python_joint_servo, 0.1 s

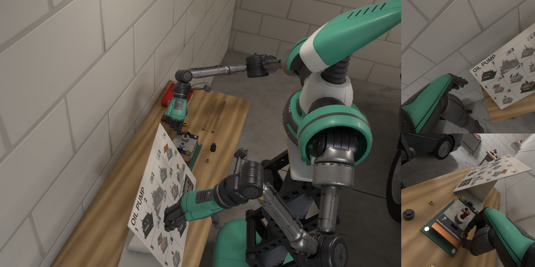R joints 43 41 -48 86 87 -73 -60, 472 -144 85, -1 0 -100, 6 100 0, 5, tips 15 32 124, 16 59 124, 7 44 66, -10 42 58, -22 41 53. L joints 2 57 41 118 66 -101 4, 374 466 342, 0 0 -100, -100 0 0, 96, tips 15 12 123, 21 -106 124, 4 -106 125, -13 -107 122, -28 -104 102. Torso joints 369. Base. Camera 390 1023 1132, 0 -74 -67, -99 -9 11
right.servo_j([0.751, 0.720, -0.834, 1.507, 1.518, -1.268, -1.045])
right.gripper.move(0.005)
right.move_thumb(0.015, 0.032, 0.124)
right.move_index(0.016, 0.059, 0.124)
right.move_middle(0.007, 0.044, 0.066)
right.move_ring(-0.010, 0.042, 0.058)
right.move_little(-0.022, 0.041, 0.053)
left.servo_j([0.030, 0.989, 0.717, 2.053, 1.156, -1.767, 0.068])
left.gripper.move(0.096)
left.move_thumb(0.015, 0.012, 0.123)
left.move_index(0.021, -0.106, 0.124)
left.move_middle(0.004, -0.106, 0.125)
left.move_ring(-0.013, -0.107, 0.122)
left.move_little(-0.028, -0.104, 0.102)
torso.move(0.369)
base.move(0.000, 0.000, 0.000)

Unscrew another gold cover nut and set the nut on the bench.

right.servo_j([0.631, 0.831, -0.811, 1.742, 1.237, -1.025, -0.438])
right.gripper.move(0.002)
right.move_thumb(0.015, 0.034, 0.123)
right.move_index(0.016, 0.058, 0.124)
right.move_little(-0.021, 0.041, 0.052)
left.servo_j([0.030, 0.988, 0.717, 2.052, 1.156, -1.767, 0.067])
